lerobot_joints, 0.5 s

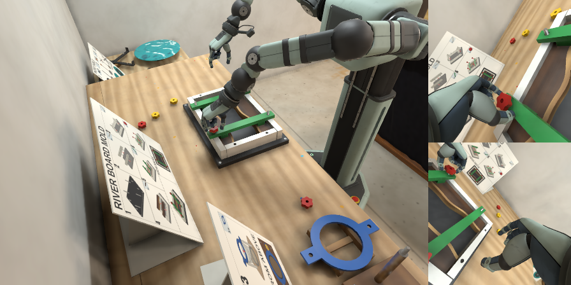R joints 140 39 44 122 52 11 -14, 503 -198 174, 1 1 -100, 100 -1 1, 38, tips 13 5 104, 13 74 105, 5 37 62, -8 33 55. L joints 108 13 57 75 42 4 -39, 638 58 93, 0 0 -100, -97 26 0, 24, tips 12 -14 104, 13 -64 105, 5 -37 57, -8 -35 50. Torso joints 743. Base. Camera 856 707 681, -23 -69 -69, -92 38 -7
{"right_j1.pos": 139.5, "right_j2.pos": 38.8, "right_j3.pos": 44.1, "right_j4.pos": 121.6, "right_j5.pos": 51.8, "right_j6.pos": 10.9, "right_j7.pos": -13.8, "right_grip.pos": 47, "right_thumb_x.pos": 12.6, "right_thumb_y.pos": 5.1, "right_thumb_z.pos": 104.4, "right_index_x.pos": 12.8, "right_index_y.pos": 73.6, "right_index_z.pos": 105.1, "right_middle_x.pos": 5.2, "right_middle_y.pos": 36.9, "right_middle_z.pos": 61.9, "right_ring_x.pos": -8.5, "right_ring_y.pos": 33.4, "right_ring_z.pos": 55.1, "left_j1.pos": 108.1, "left_j2.pos": 13.2, "left_j3.pos": 56.6, "left_j4.pos": 74.8, "left_j5.pos": 41.5, "left_j6.pos": 4.0, "left_j7.pos": -38.8, "left_grip.pos": 30, "left_thumb_x.pos": 12.3, "left_thumb_y.pos": -13.8, "left_thumb_z.pos": 104.4, "left_index_x.pos": 12.6, "left_index_y.pos": -64.5, "left_index_z.pos": 105.1, "left_middle_x.pos": 5.3, "left_middle_y.pos": -37.0, "left_middle_z.pos": 57.2, "left_ring_x.pos": -8.3, "left_ring_y.pos": -34.7, "left_ring_z.pos": 50.5, "t1.pos": 742.8, "forward.pos": 0.0, "left.pos": 0.0, "turn_left.pos": 0.0}

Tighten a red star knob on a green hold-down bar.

{"right_j1.pos": 139.7, "right_j2.pos": 38.7, "right_j3.pos": 44.2, "right_j4.pos": 121.8, "right_j5.pos": 52.0, "right_j6.pos": 10.9, "right_j7.pos": -13.5, "right_grip.pos": 47, "right_thumb_x.pos": 12.6, "right_thumb_y.pos": 5.0, "right_thumb_z.pos": 104.4, "right_index_x.pos": 12.2, "right_index_y.pos": 73.4, "right_index_z.pos": 105.1, "right_middle_x.pos": 5.2, "right_middle_y.pos": 36.9, "right_middle_z.pos": 61.7, "right_ring_x.pos": -8.4, "right_ring_y.pos": 33.4, "right_ring_z.pos": 55.2, "left_j1.pos": 111.0, "left_j2.pos": 16.9, "left_j3.pos": 57.3, "left_j4.pos": 87.8, "left_j5.pos": 43.7, "left_j6.pos": 10.0, "left_j7.pos": -33.0, "left_grip.pos": 41, "left_thumb_x.pos": 13.2, "left_thumb_y.pos": -7.5, "left_thumb_z.pos": 104.5, "left_index_x.pos": 13.0, "left_index_y.pos": -71.5, "left_index_z.pos": 105.1, "left_middle_x.pos": 5.3, "left_middle_y.pos": -37.0, "left_middle_z.pos": 61.6, "left_ring_x.pos": -8.3, "left_ring_y.pos": -33.8, "left_ring_z.pos": 55.2, "t1.pos": 742.8, "forward.pos": 0.0, "left.pos": -0.1, "turn_left.pos": 0.0}
